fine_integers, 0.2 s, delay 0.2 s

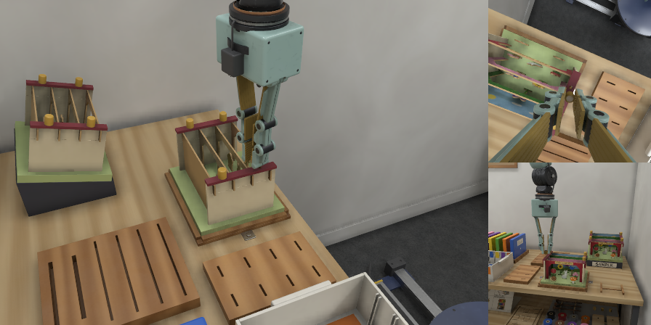R 634 -329 175, 0 0 -100, -26 97 0, 15. Base. Camera 921 273 639, -32 -74 -59, -92 40 1
63414,-32925,17516,4066,-31135,45,1460,0,0,0

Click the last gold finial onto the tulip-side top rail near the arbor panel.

63415,-32891,17220,4065,-31169,11,45,4,10,0
